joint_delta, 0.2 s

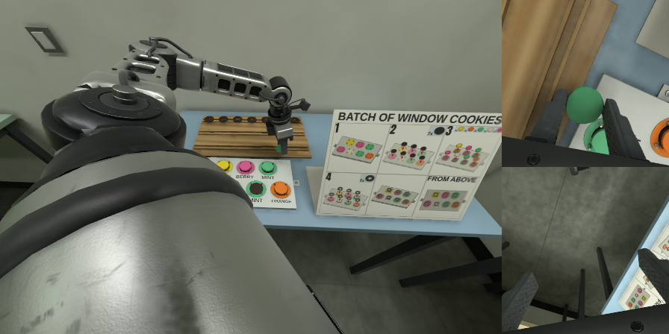R joints 111 42 -66 115 -56 115 -95, 305 -152 400, 0 0 -100, 0 100 0, 110. L joints 66 77 -84 102 -100 63 2, 426 389 67, 18 -7 -98, -41 -91 -1, 40. Torso joints 481. Base. Head 57 50. Camera 82 65 500, 35 54 -77, 84 -54 0

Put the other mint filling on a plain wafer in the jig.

R500500500501500500500500 L475559494614473484533499 B500500500 E500500
